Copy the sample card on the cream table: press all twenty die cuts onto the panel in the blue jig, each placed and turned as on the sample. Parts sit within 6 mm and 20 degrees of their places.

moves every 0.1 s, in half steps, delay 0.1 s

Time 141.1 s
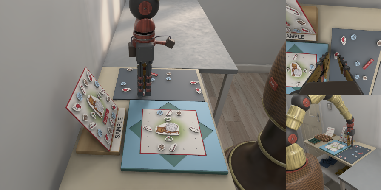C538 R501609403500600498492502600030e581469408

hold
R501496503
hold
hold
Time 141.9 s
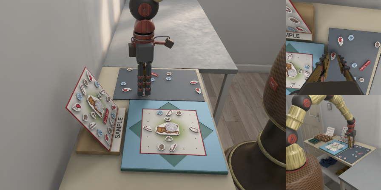C538 R501612405500600499491501600030e579471409

R502512501500500500484
R504506501
R504502501
hold
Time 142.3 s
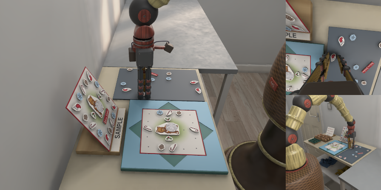C538 R501614405500600499491501600030e578473409

hold
hold
hold
hold
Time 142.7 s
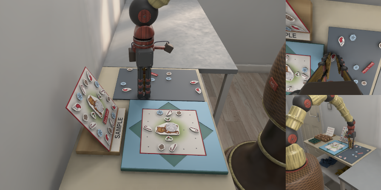C538 R501614405500600499491501600020e578473409

hold
R502480501500500500494
R505464498
R516460476500504500500
R533472449500510500500
R548480422500514500500
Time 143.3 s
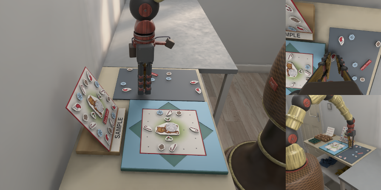C538 R502609404500600499492501600019e581469408

R555482410500518500500
R558482403498518499500
R560486403498520499500
R558490405498520499500
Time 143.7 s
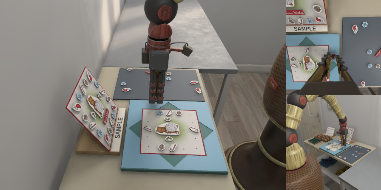C538 R513606386499600500503500600019e587463399

R558496405498520499500
R560500403498518499500
R561504402498518499500
R560508403498520499500
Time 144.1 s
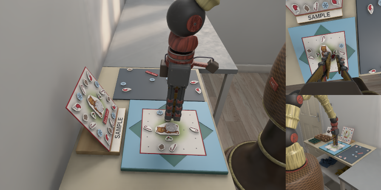C538 R524606365499600500517501599019e593459388

R557510406498518499500
R544508427498512499500
R531506454498508499500
R516502481
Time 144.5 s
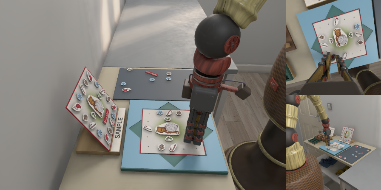C538 R535608346499600500529500596019e598460377

hold
hold
hold
R502504501
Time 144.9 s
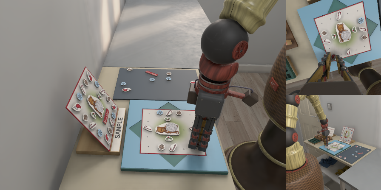C538 R537609344500600499531501595019e598460376

R502512501
R502514501
R501510503500500500510
R501504503500500500508
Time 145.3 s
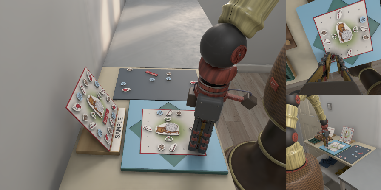C538 R537611343500600499530501595019e597462375

hold
hold
R502496501
hold
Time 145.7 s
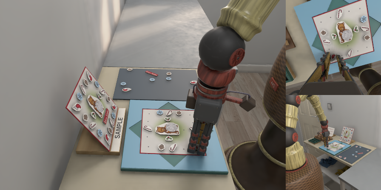C538 R537612344500600499530501595029e597462375

hold
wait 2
R501488503
R501480498
R496482483
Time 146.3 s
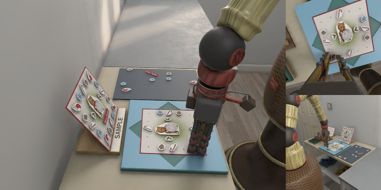C538 R537612343500600499530501595028e597462375

R495494470
R495508474
R498512488
R501508503
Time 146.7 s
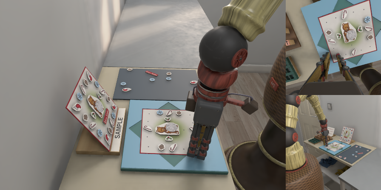C538 R535611339500600499530500595028e597463373

hold
R501504503
hold
R502502501
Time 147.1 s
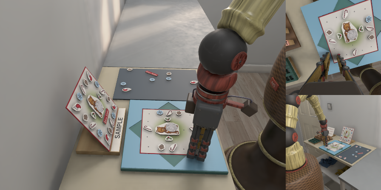C538 R535611339500600500530500595027e597464373

R501488503
R503474508497500501505
R506470533497496501500
R515476564499492502500
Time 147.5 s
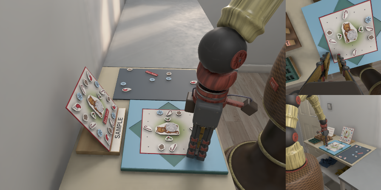C538 R535610339500600499530501595028e597462373

R521482592500486500500
R523484610500484500500
R524486617500484500500
R524490617500484500500
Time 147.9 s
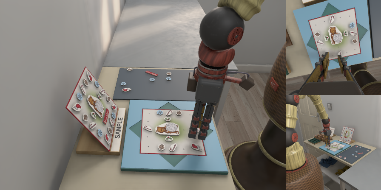C538 R538606356500600498522502597033e600455383

R525492616501482498500
R524496617503482499500
R524498617502484501500
R526502618502484501500
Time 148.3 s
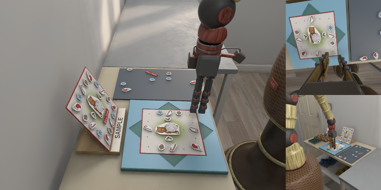C538 R543605380500600498510502599033e602450396

R524504617502484501500
R526508618503482499500
R524512617503484499500
R524514613503484499500
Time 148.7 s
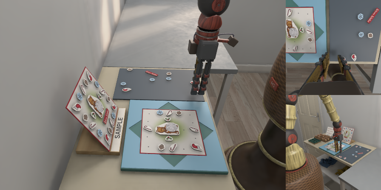C538 R548606404500600498498502600033e604448409

R518512589502488501500
R513508559
R508502529
hold
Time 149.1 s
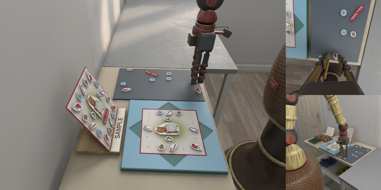C538 R551609422499600498490502599033e604449419

R499496502503500499500
R502498501
R502498501
hold
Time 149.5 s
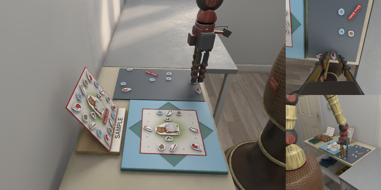C538 R552609423500600499490501599033e603449420

hold
R502508501
R502520501
R502522501
